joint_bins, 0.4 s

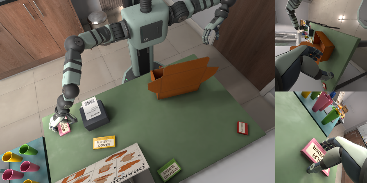R joints 137 48 7 65 61 -7 -1, 460 -650 12, -1 -1 -100, 12 -99 1, 74, tips 12 -4 105, 18 82 105, 3 83 105, -11 83 102. L joints 160 86 70 131 72 -39 -123, 356 260 155, 51 -1 -86, 1 100 0, 60, tips 12 -3 104, 18 -76 105, 3 -75 105, -11 -76 102. Torso joints 517. Base. Camera 894 -317 821, -50 11 -86, 35 93 -9

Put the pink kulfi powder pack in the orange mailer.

128 128 128 128 128 128 128 153 128 138 128 128 117 128 128 117 129 128 117 128 128 128 128 128 128 128 128 190 128 128 128 128 128 128 128 128 128 128 128 128 128 128 128 128
